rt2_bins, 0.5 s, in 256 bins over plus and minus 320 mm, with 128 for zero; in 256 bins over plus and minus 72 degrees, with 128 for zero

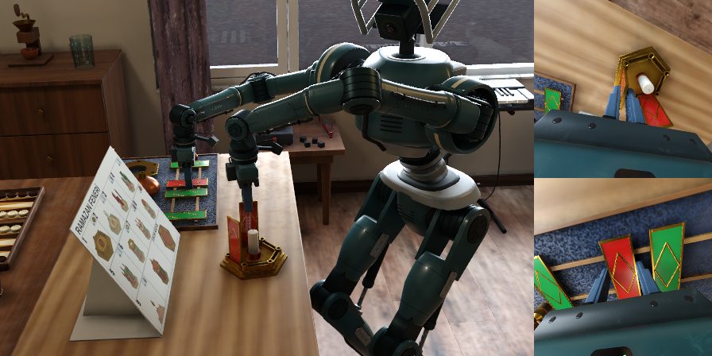R 432 -474 24, -1 0 -100, 50 87 -1, 45. L 482 -57 130, -2 1 -100, 39 92 0, 11. Base. Camera 1232 1194 880, -49 -76 -42, -83 56 -3

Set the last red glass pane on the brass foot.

0 128 131 142 132 128 125 174 128 128 130 128 128 128 199 128 128 128
